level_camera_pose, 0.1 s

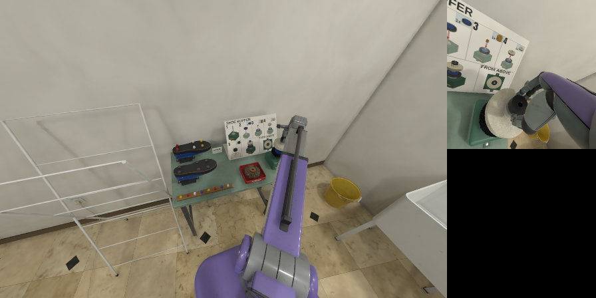R 400 640 747, -1 100 -1, 31 1 95, 34, tips 14 21 122, 24 70 123, 6 70 122, -8 29 70, -16 30 60. Base. Camera 881, 0 70 71, 100 0 0
R600660437499600499531501595034t500500500i500500500m500500500r500500500l500500500 B500500500

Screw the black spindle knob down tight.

R600660437499600500575501566020t503512498i498493499m500494499r500499496l500500499
